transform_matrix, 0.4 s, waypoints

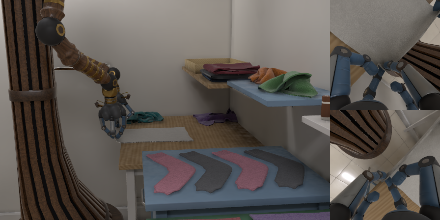R 257 -124 782, 8 16 -98, 98 -17 5, 1, tips 0 -8 177, 34 0 132, -1 13 180, -34 0 133. L 301 103 783, 1 -25 -97, -18 -95 24, 1, tips 0 8 177, 34 0 132, -1 -13 180, -34 0 132. Camera 46 -1943 1282, 25 95 -20, 97 -26 -1
right matrix: 0.157 0.984 0.081 0.257 0.972 -0.169 0.164 -0.124 0.175 0.053 -0.983 0.782; gripper: 0.001; thumb: 0.000 -0.008 0.177; index: 0.034 0.000 0.132; middle: -0.001 0.013 0.180; ring: -0.034 0.000 0.133
left matrix: 0.984 -0.178 0.013 0.301 -0.170 -0.953 -0.250 0.103 0.057 0.243 -0.968 0.783; gripper: 0.001; thumb: 0.000 0.008 0.177; index: 0.034 0.000 0.132; middle: -0.001 -0.013 0.180; ring: -0.034 0.000 0.132

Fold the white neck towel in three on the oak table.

right matrix: 0.157 0.984 0.080 0.244 0.972 -0.169 0.165 -0.122 0.176 0.051 -0.983 0.766; gripper: 0.000; thumb: 0.000 -0.004 0.175; middle: 0.000 0.006 0.176
left matrix: 0.984 -0.179 0.015 0.289 -0.170 -0.953 -0.250 0.104 0.059 0.244 -0.968 0.768; gripper: 0.000; thumb: 0.000 0.005 0.175; middle: 0.000 -0.005 0.176; ring: -0.033 0.000 0.133
